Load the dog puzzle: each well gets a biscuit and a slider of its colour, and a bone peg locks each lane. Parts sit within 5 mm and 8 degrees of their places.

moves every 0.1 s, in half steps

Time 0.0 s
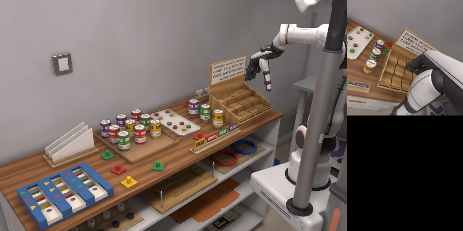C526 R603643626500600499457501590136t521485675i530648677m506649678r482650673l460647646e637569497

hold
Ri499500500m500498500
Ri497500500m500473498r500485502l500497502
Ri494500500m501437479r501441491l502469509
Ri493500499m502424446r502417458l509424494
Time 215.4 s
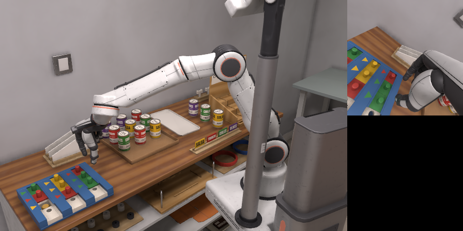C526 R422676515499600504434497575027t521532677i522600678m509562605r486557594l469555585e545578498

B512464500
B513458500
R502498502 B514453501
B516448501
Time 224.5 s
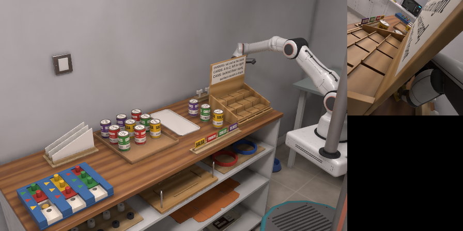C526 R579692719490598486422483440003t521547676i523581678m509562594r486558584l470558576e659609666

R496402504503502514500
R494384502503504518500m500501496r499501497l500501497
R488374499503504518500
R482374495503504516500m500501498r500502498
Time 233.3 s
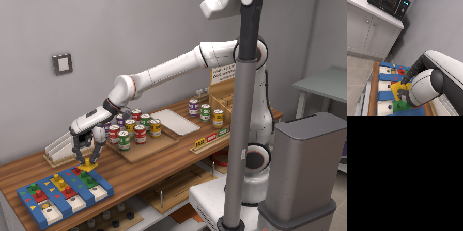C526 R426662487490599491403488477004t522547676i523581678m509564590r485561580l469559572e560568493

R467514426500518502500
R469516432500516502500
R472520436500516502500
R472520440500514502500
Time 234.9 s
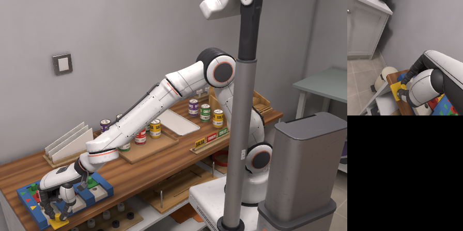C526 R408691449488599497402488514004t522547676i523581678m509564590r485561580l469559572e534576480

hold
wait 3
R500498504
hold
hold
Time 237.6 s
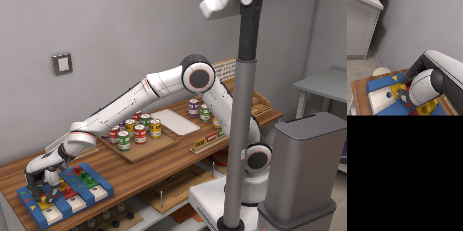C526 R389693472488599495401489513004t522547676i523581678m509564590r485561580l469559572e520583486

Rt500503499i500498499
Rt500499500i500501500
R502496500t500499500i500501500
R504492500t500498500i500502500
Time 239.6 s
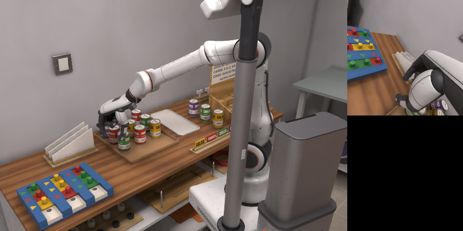C526 R439670542493600505403492523027t522532676i521600678m509562605r486557594l469555585e563568496

R595494640513514487500
R593496640515514487500
R594496642515514487500
R591498638515514489500
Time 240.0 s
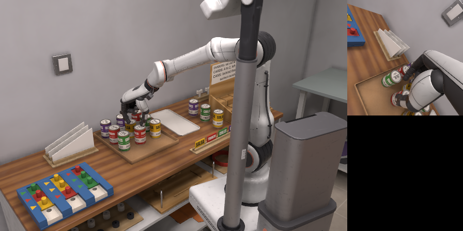C526 R461669576502599515406497533027t522532676i521600678m509562605r486557594l469555585e565568497

R591500640515514489500
R592504642515514487500
R587504641515514487500
R587506639515516487500
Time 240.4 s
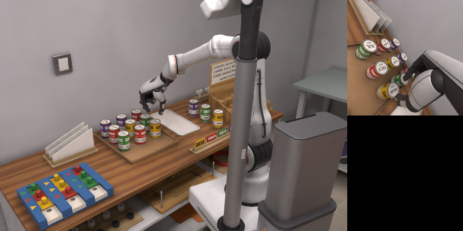C526 R480669607511597523409500542027t522532676i521600678m509562605r486557594l469555585e562569504

R588506643517516487500
R585508641517514487500
R583508641517514487500
R586510645517516487500
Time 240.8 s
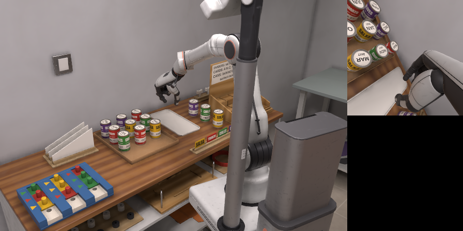C526 R498671638522593531414503552027t522532676i521600678m509562605r486557594l469555585e558572518

R584512645519516489500
R579516641519516489500
R580516643519516487500
R578518643519514487500
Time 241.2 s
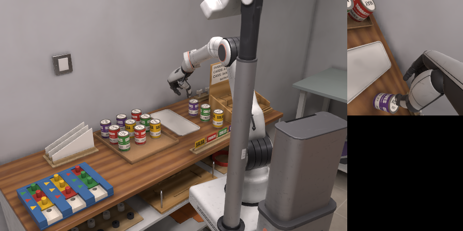C526 R514674665532588536421504561027t522532676i521600678m509562605r486557594l469555585e556581536

R576520647519516487500
R570524646519516489500
R561526638519514489500
R554526625519512489500
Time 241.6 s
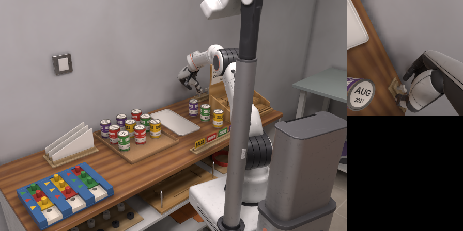C526 R531679700545580541430503571027t522532676i521600678m509562605r486557594l469555585e554597556

R543526611517510489500
R532524592515508491500
R518520567514506493500
R507516548
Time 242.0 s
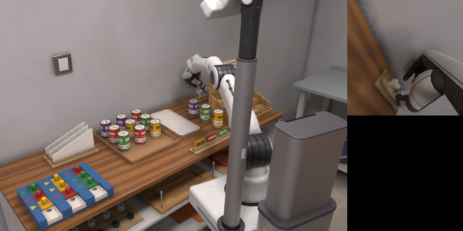C526 R539685720552574543435502576027t522532676i521600678m509562605r486557594l469555585e553617570

R502512532
R501508518
R500502506
hold
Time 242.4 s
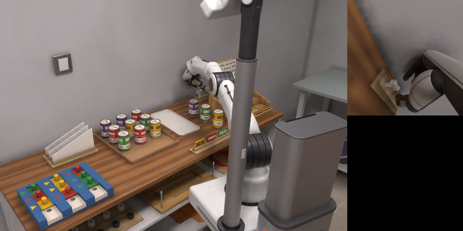C526 R539687725553573544435501576027t522532676i521600678m509562605r486557594l469555585e553624573

R500498500502500500500
hold
hold
hold
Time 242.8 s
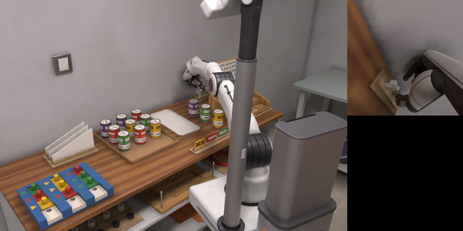C526 R539687725553572545435500576027t522532676i521600678m509562605r486557594l469555585e553625573

hold
R500496494
hold
hold
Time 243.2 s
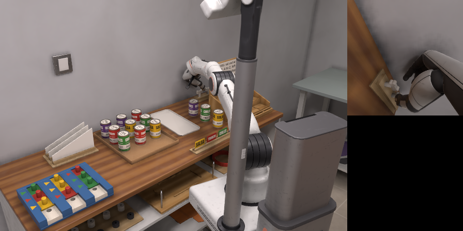C526 R539686725553572545435500576027t522532676i521600678m509562605r486557594l469555585e553624573

hold
R500500496
R500500496t500502500i500496500
R500508496t500505500i500494500
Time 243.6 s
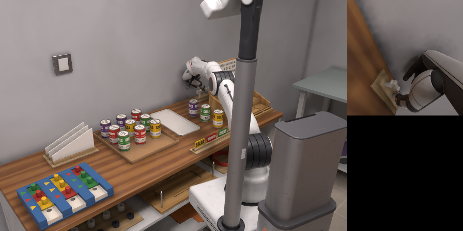C526 R539687725553572545435500576025t522533676i521598678m509562605r486557594l469555585e553623573

R502518498i500494500
R502524498t500504500i500494499
R502520498t499503500i500494500
R500516498t499503500i500495500
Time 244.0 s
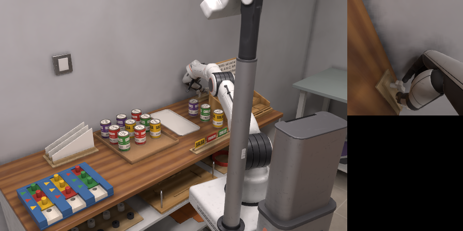C526 R539692725553572545435500576017t521538676i522591678m509562605r486557594l469555585e553625573

R500514498t499504500i500495500
R500510498t500504500i500494500
R502506498t500504500i500495500
Rt500504500i500494500
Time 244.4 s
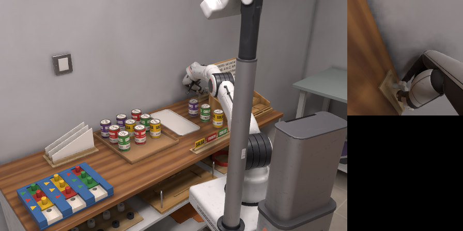C526 R539694725553572545435500576009t521543676i522585678m509562605r486557594l469555585e553626573

Rt500504500i501494500
Rt500504500i501494500
Rt500504500i501494500
Rt500501500i500497499
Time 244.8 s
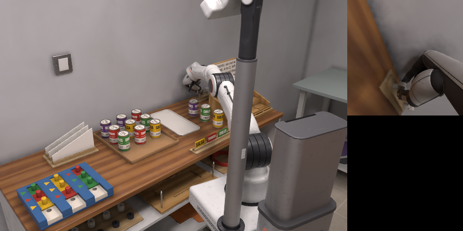C526 R539694725553572545435500576003t521546677i523580679m509562605r486557594l469555585e553626574

Rt501505498i501494497m500500499r500500498l501500498
Rt501509497i502491496m500499495r500500496l501501496
Rt501511497i502490497r500500496
R500496496m500500495r500500496l501501496
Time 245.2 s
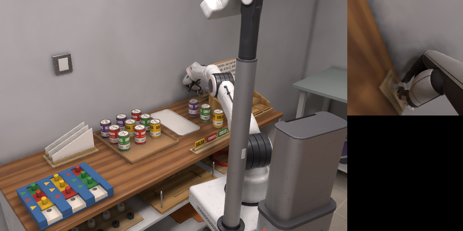C526 R539694725553572545435500576002t522547676i523579678m509561601r486557590l470556581e553626574

R500494496t501509498m500500496r500500496l501501497
R500490498m500500496r500501496l501501497
R500484498m500500496r500501496l500501497
R500476494t501510497i501491497m500500496r500501496l500501497
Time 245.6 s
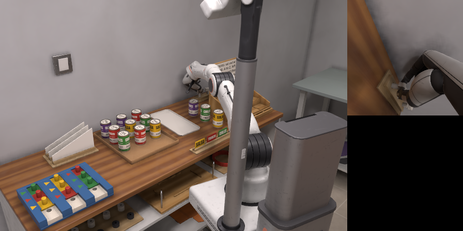C526 R539692725553572545435500576002t522546676i523578678m509562595r486558585l470558577e553625573

R499470488m500500496r500501496l500501497
R494472464m500500496r500501496l500501497
R484476437500502498500
R468472412m500501497r499502498l500501498
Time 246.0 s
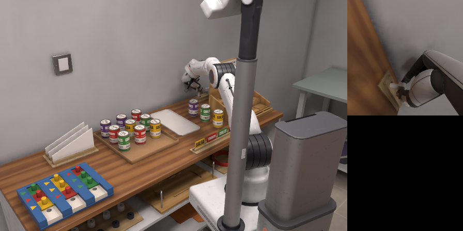C526 R537687715553571545435500576002t521547676i523578678m509562591r486559581l469559573e552613568

R455470397500504498500
R447470391500506498500
R441472390500508498500m500501499r500502499
R439474392500508498500
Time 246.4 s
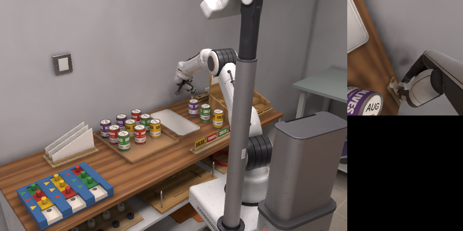C526 R527681695555570545437499578003t521547676i523578678m509563589r486560580l469560572e549594552

R437476394500506496500
R437476394500506496500
R435478396498506498500
R435478396498506498500
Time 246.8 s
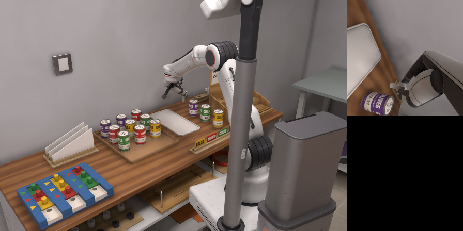C526 R513676672557569545439499580003t522547676i523578678m509564589r486561579l469560572e545584538

R437480402498506498500
R462488438
R488496477498504498500
hold
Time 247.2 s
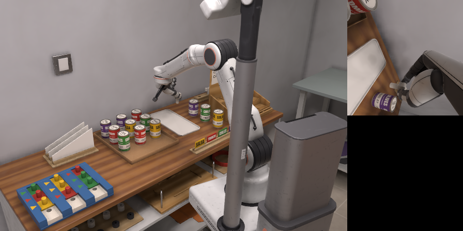C526 R504673659559568543442500581003t521547676i523578678m509564589r486561579l469560572e543581530

hold
hold
hold
R502498500
hold
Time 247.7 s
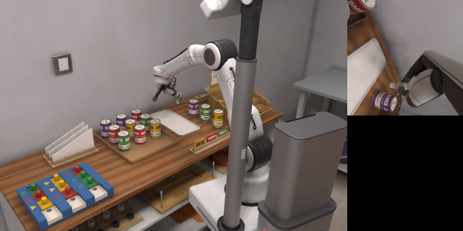C526 R504673659560568542442500581003t521547676i523578678m509564589r486561579l469560572e543581531

hold
R475492456
R446484413502502500500
R431476392
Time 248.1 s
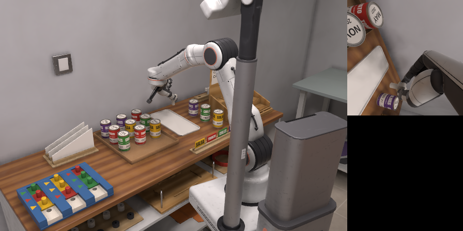C526 R497671647560568543442499582003t521547676i523578678m509564589r486561579l469560572e543579526

R433480392500504498500
R433484392
R435486392500502498500
R437486392
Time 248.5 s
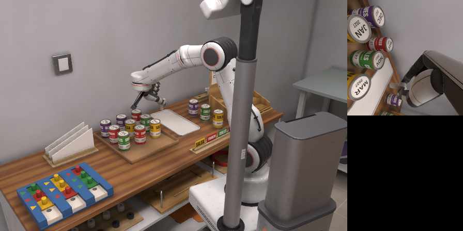C526 R482668624561567543443499582003t521547676i523578678m509564589r486561579l469560572e540576516

R437486392
R439486392
R441488392
R441488390
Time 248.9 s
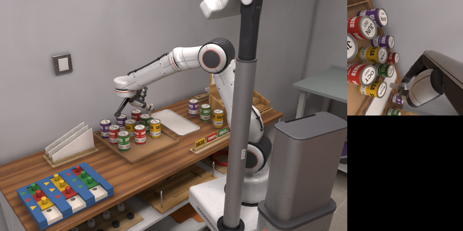C526 R470666604561567543443499582003t521547676i523578678m509564589r486561579l469560572e538576509

R441490390
R441492390
R443494390
R442496386496500500500
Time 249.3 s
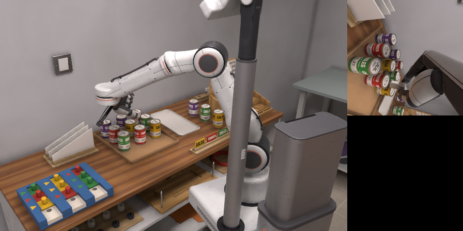C526 R456664577561567543443499582003t521547676i523578678m509564589r486561579l469560572e532577503

R442496386
R444498387498498500500
R446500385498498502500
R448502383496498502500
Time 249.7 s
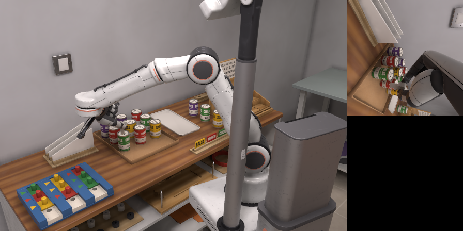C526 R443664553559568544442499581003t521547676i523578678m509564589r486561579l469560572e526580496

R448504387496496500500
R448506387496496500500
R450510385498498502500
R450512383498496502500
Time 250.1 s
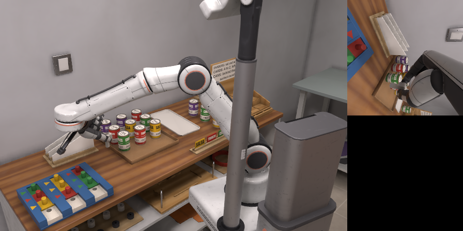C526 R432666528557569545439499579003t521547676i523578678m509564589r486561579l469560572e518585487

R450516385496496502500
R455520389496496502500
R454526387496496502500
R455532391496496502500
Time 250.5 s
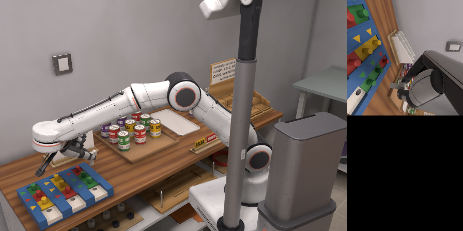C526 R421671504555570545437500577003t521547676i523578678m509564589r486561579l469560572e509595477

R457538393496496502500
R462544404498494502500
R469546420498496502500
R476542439496496502500
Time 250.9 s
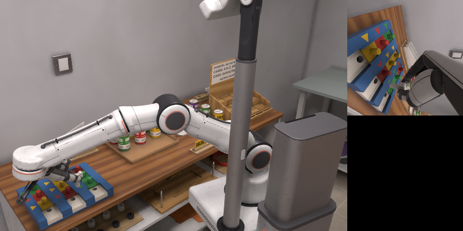C526 R413681484553571546434500575003t521547676i523578678m509564589r486561579l469560572e500608467

R483532459
R490522475
R493518484
R498508494
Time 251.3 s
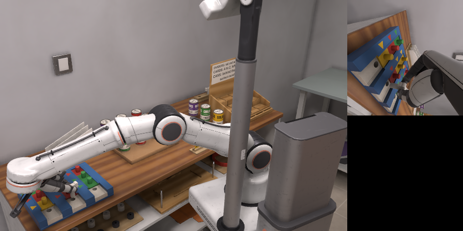C526 R410686479552572546433501575003t521547676i523578678m509564589r486561579l469560572e497615464

hold
hold
hold
hold
R500500504
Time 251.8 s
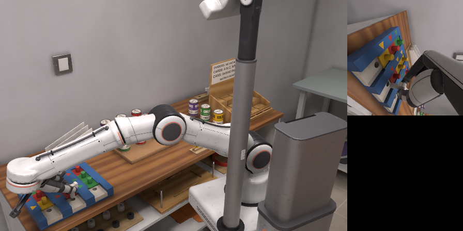C526 R410686479552572546433501575003t521547676i523578678m509564589r486561579l469560572e497615464

hold
hold
hold
R500500506494504496500t502510497i501492497
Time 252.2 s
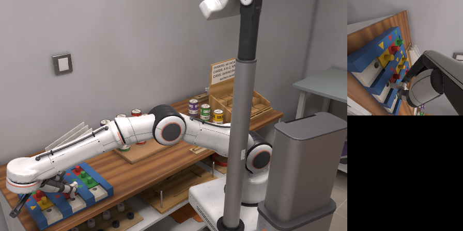C526 R410686479552572546433501575003t521547676i523578678m509564589r486561579l469560572e497616464

R497504510487508493500
R497510510
R500510504496502498500
R502510500
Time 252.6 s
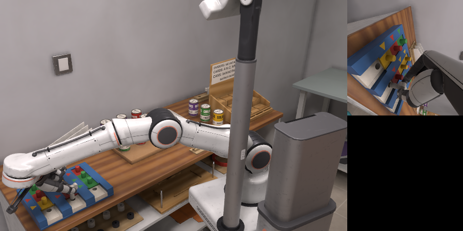C526 R410688480556572539436508577003t522547676i523579678m509564589r486561579l469560572e494619465

R502510502
R502514502
R502514502
R502514500
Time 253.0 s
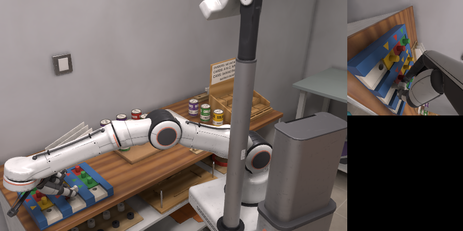C526 R410691480556573540436507577003t522546676i523578678m509564589r486561579l469560572e494620465

R502512500
R502510502
hold
hold
Rt501505499i501497499
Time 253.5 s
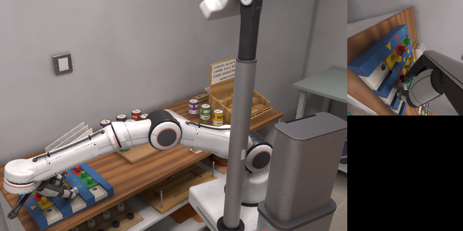C526 R410692479556573540436507577003t522546676i523577678m509564589r486561579l469560572e494621465

R502500506t500501500i500501500
Rt500499500
Rt500499499i499502500
R504494504t500499499i499504500
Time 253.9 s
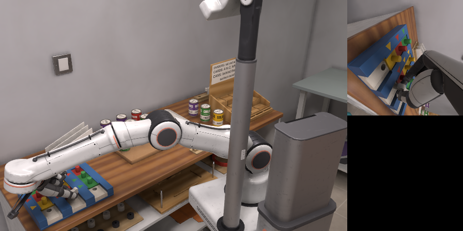C526 R409693479556573540436507577006t522543677i523576677m509564589r486561579l469560572e494621465

R504488504t500499500i499505501
R504480502t500493500i498517501m500497504r500497504l501497503
R504472500t500487500i498526500m500499505r500496505l500498504
R504470500i498528499m500499511r500497510l501497508
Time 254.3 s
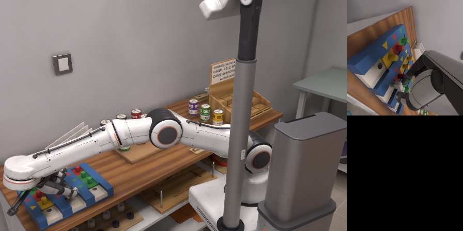C526 R410689479556573540436508577018t522536676i522588677m509562593r486558583l469557575e495619465

R504470506t499496500i498523500m500501507l500499505
R511468515t500502501i500502501m499500509r500499505
R516462529t500503500i501493501m499500506r500500503l501500502
R523466551r500500503l501500502
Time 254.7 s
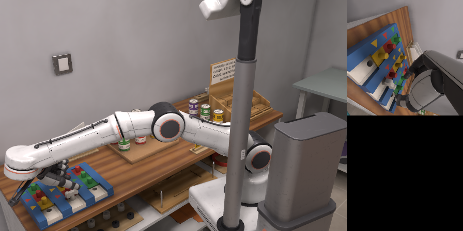C526 R412682483556573540436507577030t522532677i521605678m509562604r486557591l469556580e497613467

R533474570i500495500m500500502r500500503l501500502
R537486574r500500502l500500503
R532496566
R523508549l500499502
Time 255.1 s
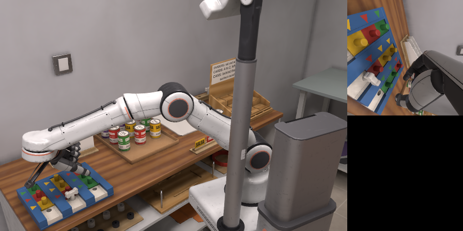C526 R418679496556573539436508577027t522533676i522601678m509562605r486557594l469556584e504601475

R516512531
R509508517
Rl501500500
hold
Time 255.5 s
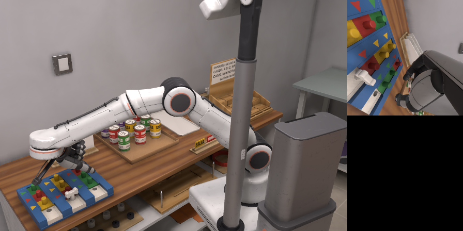C526 R420681502556573539437508577026t522533676i522601678m509562605r486557594l470555585e505598477

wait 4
R502498498
hold
hold
hold
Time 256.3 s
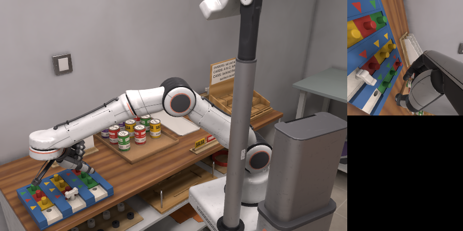C526 R420681501556573540436508577026t522533676i522601678m509562605r486557594l470555585e505599476

B501498500
B502492500
B504484500
B507476500
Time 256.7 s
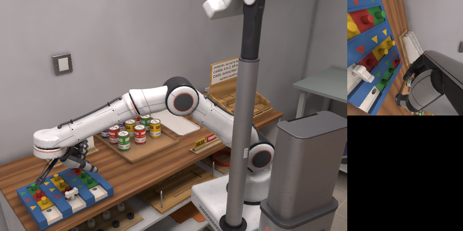C526 R424681504556572540436507577026t522533676i522601678m509562605r486557594l470555585e508599479

R504498504 B509468500
B511461500
B513454499
B514448499
